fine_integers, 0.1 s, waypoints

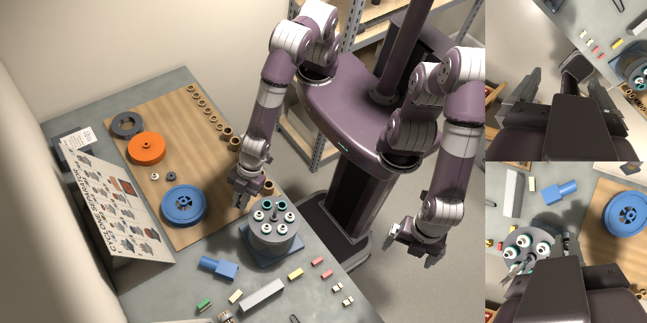R 473 22 194, 32 16 -93, 45 -89 0, 14. L 234 411 320, 0 0 -100, 53 -85 0, 94. Base. Camera 806 540 1313, -31 -47 -82, -85 53 1
47268,2225,19431,-29295,-6986,-5391,1353,23365,41136,32017,-30161,-8644,-46,9400,0,0,0

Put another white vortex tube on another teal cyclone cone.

42846,4224,21553,-29261,-7224,-5200,0,23340,41105,32040,-30214,-8542,-157,9400,-2,0,0
